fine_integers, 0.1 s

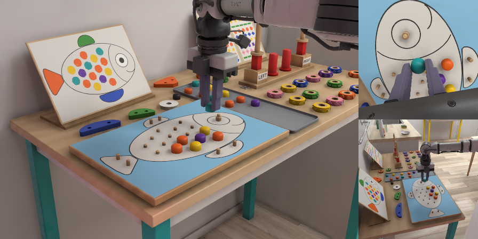R 885 196 848, 1 1 -100, -98 -21 -1, 23. Base. Camera 142 730 1200, 79 -48 -40, -52 -85 -1
88495,19589,84832,-24319,19749,-1,2286,0,0,0

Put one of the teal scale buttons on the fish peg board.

86830,25269,84832,-24338,19743,53,0,-1,0,0
